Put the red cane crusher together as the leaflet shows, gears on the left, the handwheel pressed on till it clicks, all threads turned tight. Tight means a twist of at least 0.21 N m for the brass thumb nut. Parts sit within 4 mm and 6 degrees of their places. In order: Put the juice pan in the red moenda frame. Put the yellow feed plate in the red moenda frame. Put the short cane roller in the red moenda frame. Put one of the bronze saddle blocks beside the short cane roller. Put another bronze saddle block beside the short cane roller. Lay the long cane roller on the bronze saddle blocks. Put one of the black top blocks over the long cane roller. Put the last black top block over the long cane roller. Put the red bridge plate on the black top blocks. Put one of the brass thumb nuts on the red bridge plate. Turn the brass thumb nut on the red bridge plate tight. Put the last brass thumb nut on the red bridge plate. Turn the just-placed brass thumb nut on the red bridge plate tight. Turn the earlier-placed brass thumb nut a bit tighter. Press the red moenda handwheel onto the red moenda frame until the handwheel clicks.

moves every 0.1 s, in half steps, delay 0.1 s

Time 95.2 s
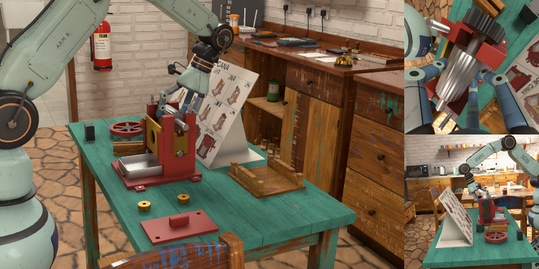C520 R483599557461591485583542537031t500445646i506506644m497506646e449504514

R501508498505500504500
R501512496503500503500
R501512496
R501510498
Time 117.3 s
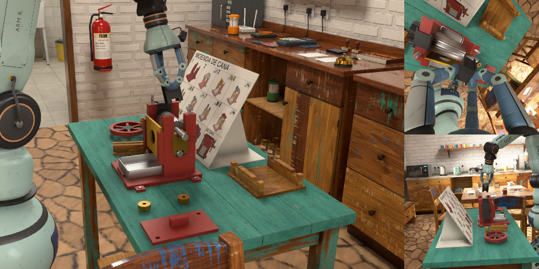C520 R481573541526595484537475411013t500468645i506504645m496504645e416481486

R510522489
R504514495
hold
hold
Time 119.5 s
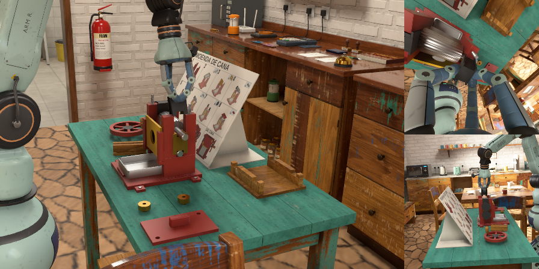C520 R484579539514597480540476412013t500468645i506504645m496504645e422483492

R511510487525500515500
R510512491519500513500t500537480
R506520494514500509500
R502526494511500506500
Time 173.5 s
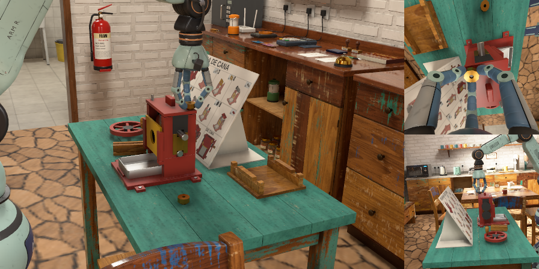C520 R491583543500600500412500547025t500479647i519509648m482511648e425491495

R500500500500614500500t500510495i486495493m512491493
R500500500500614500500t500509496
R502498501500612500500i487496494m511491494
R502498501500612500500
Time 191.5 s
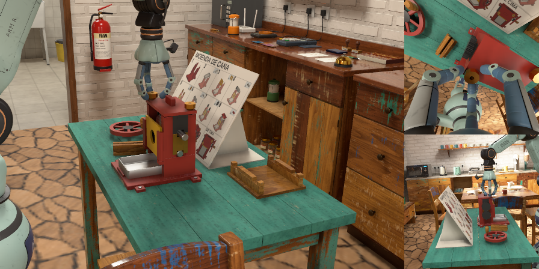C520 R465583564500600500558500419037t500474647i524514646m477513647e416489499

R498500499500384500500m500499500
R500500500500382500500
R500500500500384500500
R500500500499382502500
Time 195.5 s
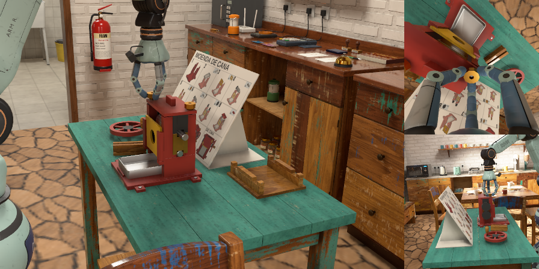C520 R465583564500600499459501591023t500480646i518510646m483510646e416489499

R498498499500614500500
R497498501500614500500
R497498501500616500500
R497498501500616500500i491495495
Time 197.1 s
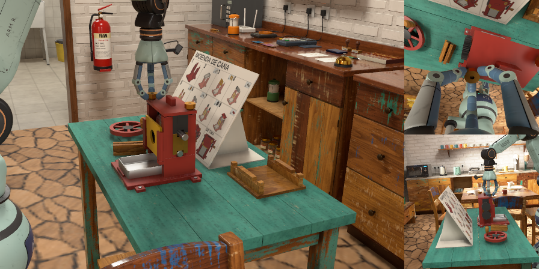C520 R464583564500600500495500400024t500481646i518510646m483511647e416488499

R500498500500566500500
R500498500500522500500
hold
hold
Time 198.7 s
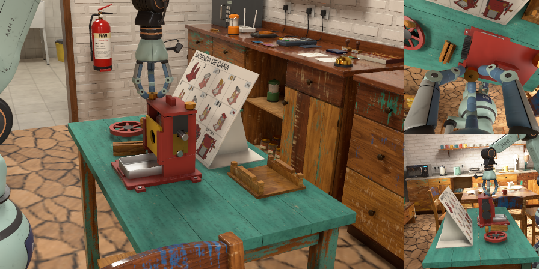C520 R465582564500600501539501408032t500476647i521512646m480513647e416488498

R501500498500384500500t500499500i500501500
R501500498500382500500t500499500
R500500500500382500500
R500500500500382500500t500499500
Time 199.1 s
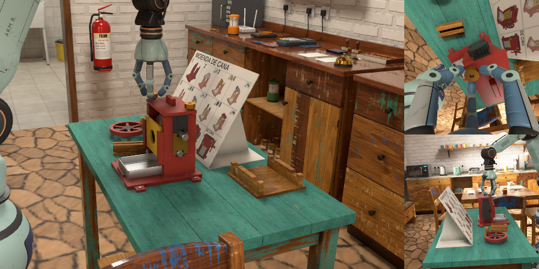C520 R464582563500600501592501460034t500475647i522513646m478513647e416488498

R500500500500382500500
R500500500500382500500
R500500500498382499500
R500500500498386499500
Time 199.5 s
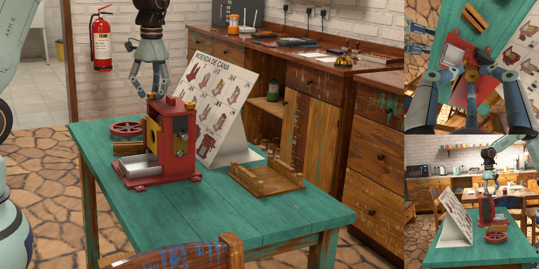C520 R464582563499600500582500557035t500474647i522513646m478513647e416488498

R500500500500384500500
R500500500500384500500
R500500500500384500500
R499500502500384500500
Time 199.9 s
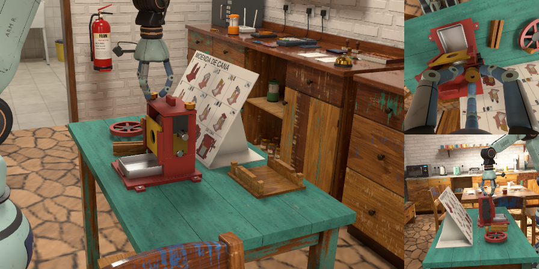C520 R464582563500600500509500600035t500474647i522513646m478513647e416488498

R500500500500382500500
R500500500500382500500
R500500500500384500500
R500500500500386500500
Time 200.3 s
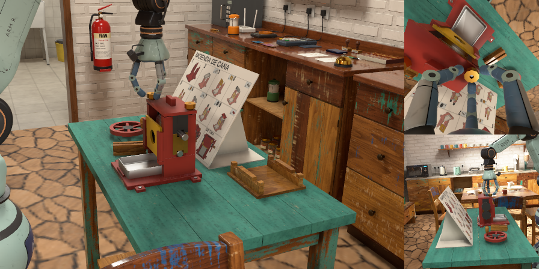C520 R464582563500600500427500569035t500474647i522513646m478513647e416488498

R500500500500384500500
R500500500501382498500
R500500500501386498500
R498500499500384500500
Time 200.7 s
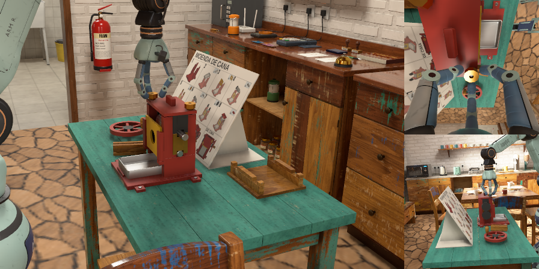C520 R465582563500600500400500498035t500474647i522513646m478513647e416488498

R500500500500390500500
R500500500500434500500
hold
R500500500
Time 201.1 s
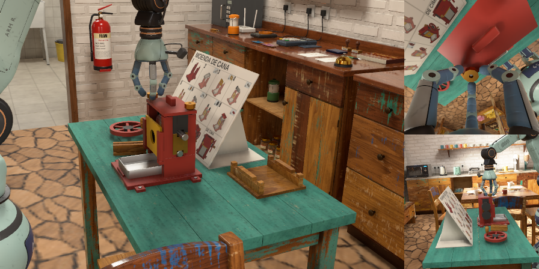C520 R464582563500600500427500431035t500474647i522513646m478513647e416488498

R500500500500500500500
hold
Rt500506500i497498501m505497500
R500500500500502500500
R502500501500506500500t500506500i496497500m505497500
R500500500500510500500t500500499i495497500m505497500
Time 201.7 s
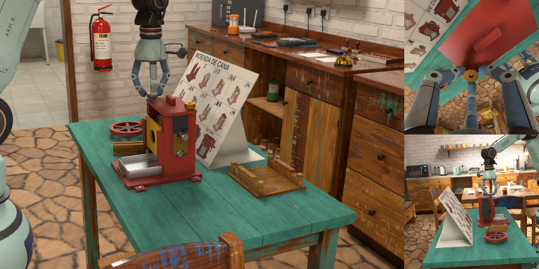C520 R464582563500600500427500432028t500478647i519512647m481511647e416488498

R500500500500514500500i495497499m501499499
R500500500500526500500t500505498i496498498m504497498
R502502501500544500500t500509497i492495495m508495495
R502502501500574500500t500511497i489494494m512492494
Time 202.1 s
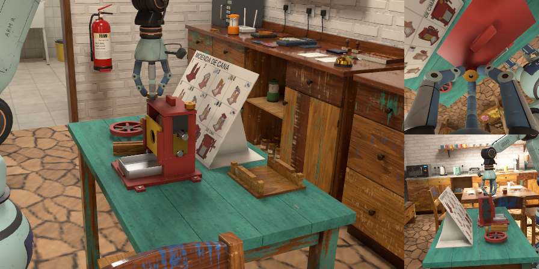C520 R464582563500600500416500445025t500479646i518510647m483511647e416488498

R500500500500602500500
R500500500500612500500i489494495m511491494
R500500500500612500500
R500500500500612500500t500509496
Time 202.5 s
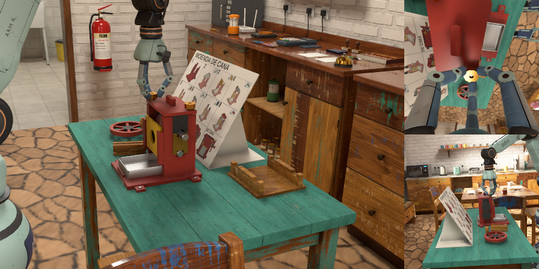C520 R465582563500600500402500518023t500481647i517510646m484512647e416488498

R500502500499614502500
R500502500499614502500
R500500500500616500500
R500500500500614500500m510490495
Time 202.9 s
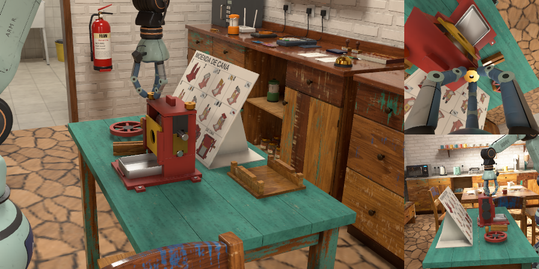C520 R465582563500600499451500587023t500481646i517510646m484512646e416488499

R500502500502614501500
R500502500502614501500
R501502498500614500500
R501502498500616500500
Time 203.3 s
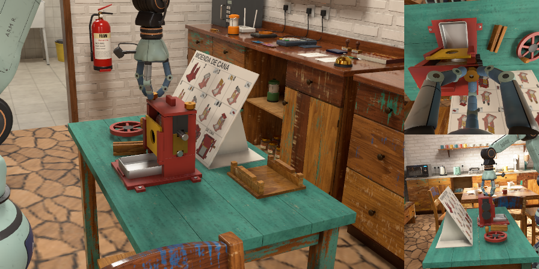C520 R464582564500600500523500597023t500481646i517510646m484512647e416488498

R500502500500614500500
R500502500500616500500
R500502500500614500500
R501502498502614501500i488495495m509490494
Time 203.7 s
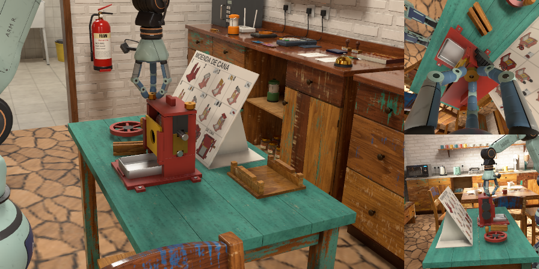C520 R465583564500600500594500534023t500481646i517510646m484512647e416488499

R501502498502614501500
R500502500500614500500
R500502500500614500500
R500502500500614500500
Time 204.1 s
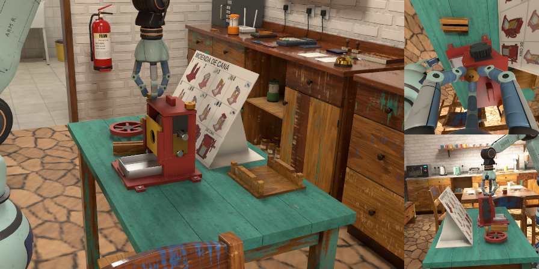C520 R465583564500600500587500450023t500481646i517510646m484511646e416488498

R500502500500614500500
R500502500500614500500
R498502499500614500500
R498504499500614500500
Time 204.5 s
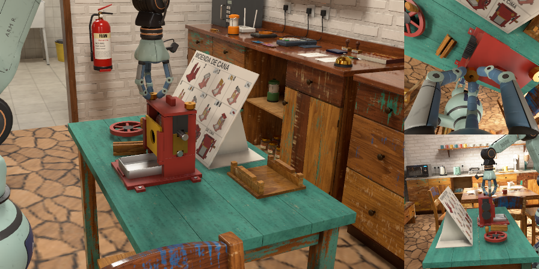C520 R465583563500600500518500402023t500481646i517511646m484511646e416488498

R500504500500608500500
R500502500500566500500
R500502500500522500500
Rt500510496i490495496m510491495
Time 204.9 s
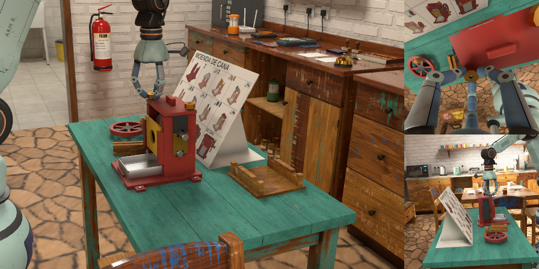C520 R465583563500600500458501409023t500480646i516511646m484511646e416488498

hold
R500502500500496500500t500508497i493496497m507493496
R500502500500482500500t500503499i497499499m503498499
R500502500498462499500t500499500i501500500m499500500
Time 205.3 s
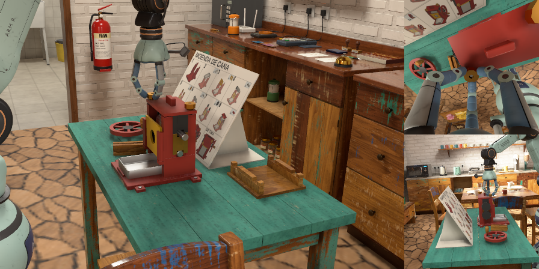C520 R465583563500600501459501409023t500480646i516511647m483511647e416488498

R499502502498430499500t500497500i503501500m498502500
R499502502500398500500t500495500i505502500m496503500
R500500500500384500500
R500500500500384500500
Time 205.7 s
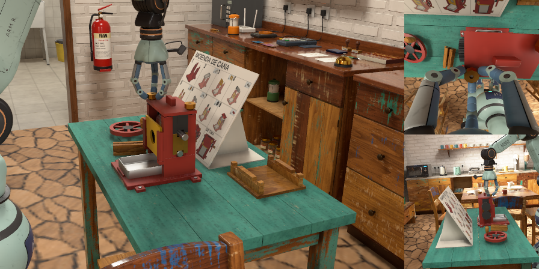C520 R465583564500600500517500402031t500476647i520513647m480513647e416488498

R500500500500382500500
R500500500500384500500i501500500m499500500
R500500500500382500500
R500500500500384500500m499499500
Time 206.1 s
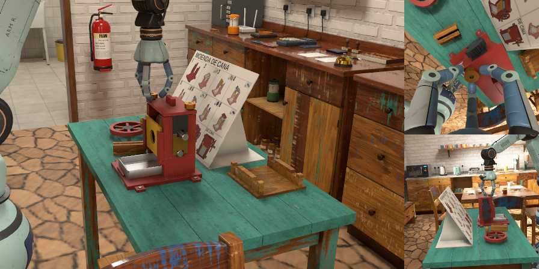C520 R465583563500600500588500452035t500474647i522513647m478514647e416488498

R500500500500386500500
R500500500500384500500
R500500500500384500500
R500500500500384500500
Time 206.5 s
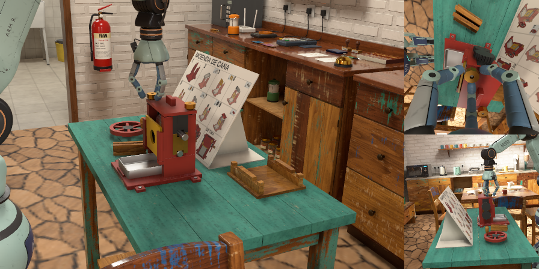C520 R464583563500600501593500537035t500474647i522513647m477513647e416488498

R502500501500384500500
R502500501500382500500
R500500500500382500500
R500500500498382499500
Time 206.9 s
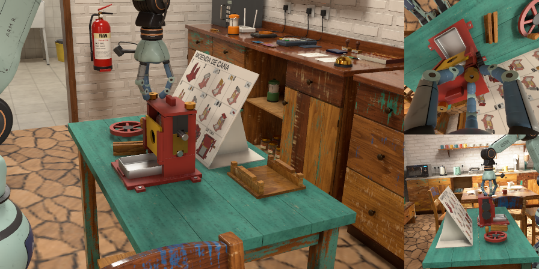C520 R465583563499600501541500591035t500474647i522513647m478512647e416488498

R500500500499382497500
R500500500500384500500
R498500499500384500500
R500500500500382500500
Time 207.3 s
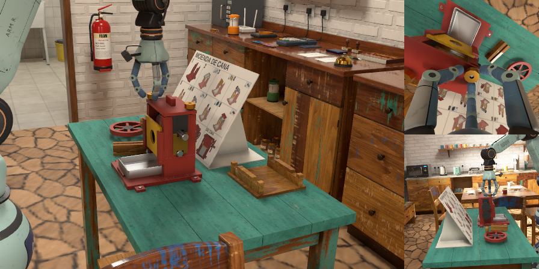C520 R465583563500600500445500584035t500474647i522513647m477513647e416488498

R500500500500382500500
R500500500500386500500
R500500500500384500500
R500500500500382500500
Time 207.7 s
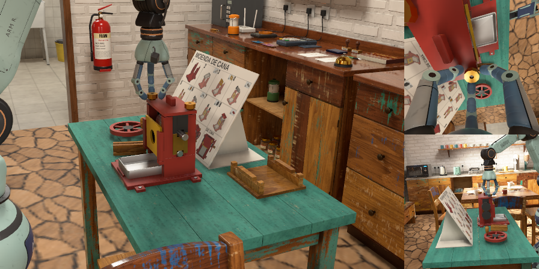C520 R465583563499600500400499510035t500474647i522513647m477513647e416488499

R500500500500384500500
R500500500500394500500
R500500500501432498500
hold
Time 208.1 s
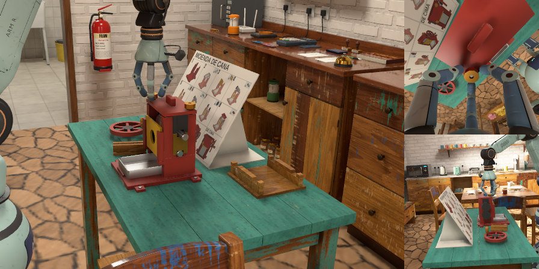C520 R465583563500600500424499434035t500474647i522513647m477513647e416488499

R500500500500496500500
R500500500
hold
hold
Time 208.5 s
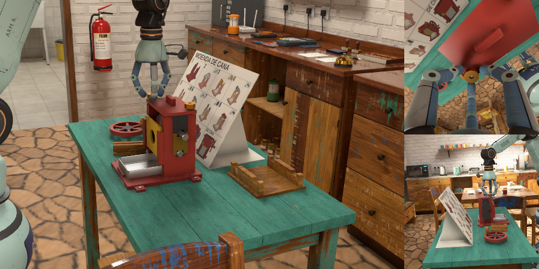C520 R465583563500600500428500431035t500474647i522513647m477513647e416488499

hold
hold
R500502500
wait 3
R500500500500504500500t500505500i496497500m505498500
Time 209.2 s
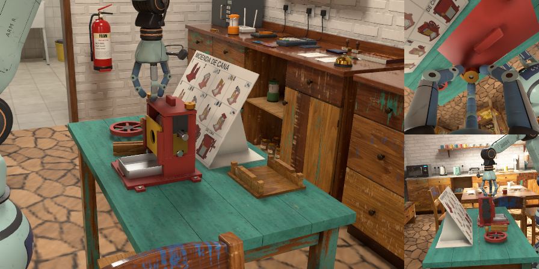C520 R465583563500600500428500431035t500474647i522513647m477513647e416488499

R500500500500506500500
R500500500500508500500t500505500i495497500m505497500
R500500500500514500500t500501500i495497500m505497500
R500500500500528500500i495497500m501499500
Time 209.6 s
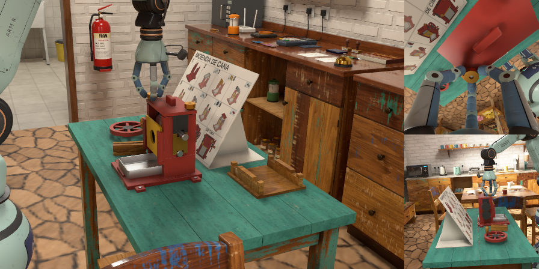C520 R465583563500600500424500435026t500478647i518511647m482511647e416488499

R500500500500544500500t500504498i496498498m504497498
R500500500500574500500t500508496i492497495m508494495
R499500502500602500500t500508497i491497495m509493495
R499500502500612500500
